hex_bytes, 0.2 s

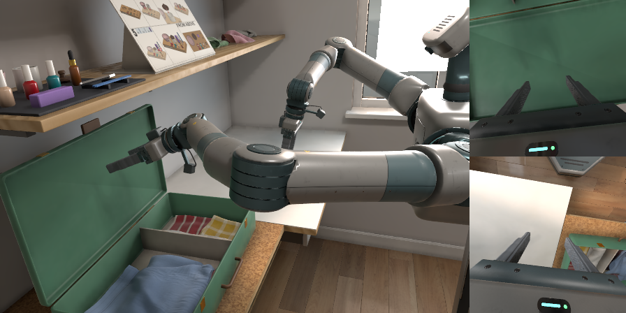R 149 516 1206, -19 98 7, -36 0 -93, 90. L -338 372 936, -88 38 29, -31 0 -95, 93. Base. Camera 738, -2 38 93, 100 7 0

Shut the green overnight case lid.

82C6CD7F680B8148224BD67D8317B78026A27FD407800800800
